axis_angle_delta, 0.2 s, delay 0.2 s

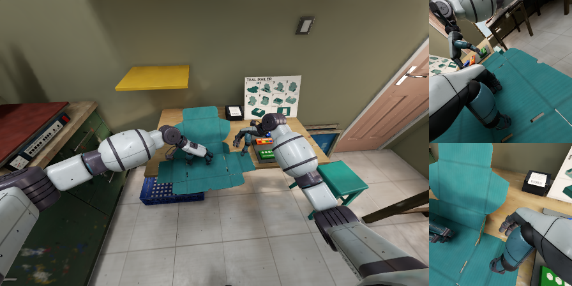R 701 -191 862, -34 40 -85, 94 17 -29, 80, tips 21 8 153, 30 109 155, 6 108 155. L 647 46 823, 8 -1 -100, 0 100 -1, 75, tips 21 -10 153, 30 -105 155, 6 -106 154. Base. Head -4 47. Camera 165 -6 1490, 68 -5 -73, -7 -100 0

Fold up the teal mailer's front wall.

right position: 0.3 -0.4 -1.6; rotation: -0.74 -0.57 0.35 14.8; gripper: 8.0; thumb: 0.0 0.0 0.0; index: 0.0 0.0 0.0; middle: 0.0 0.0 0.0
left position: -0.1 0.2 -1.6; rotation: -0.24 -0.30 -0.92 0.3; gripper: 7.8; thumb: -0.1 0.1 0.1; index: 0.1 -0.5 0.0; middle: 0.0 0.0 0.0
base: 0.0 0.0 0.0
